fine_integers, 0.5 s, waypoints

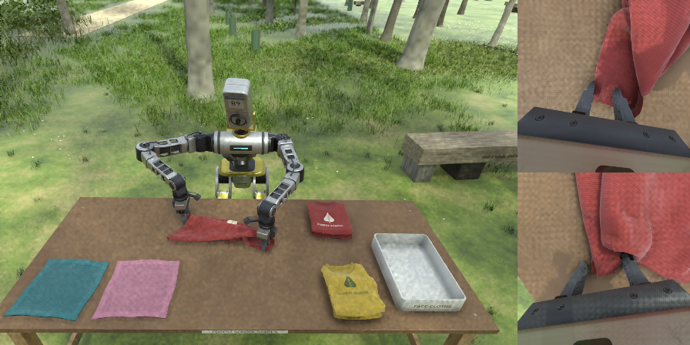R 411 -259 754, 0 11 -99, 100 -1 0, 61. L 597 120 755, 0 0 -100, -93 37 0, 32. Base. Camera 1615 49 1803, -84 3 -54, 2 100 2
41128,-25870,75444,-21740,-21586,-1186,6071,59705,11955,75459,-17693,25953,-80,3237,0,0,0

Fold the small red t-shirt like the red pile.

41213,-25844,75178,-21750,-21587,-1181,4971,59788,11976,75080,-17712,25941,-81,2945,-13,-2,-1
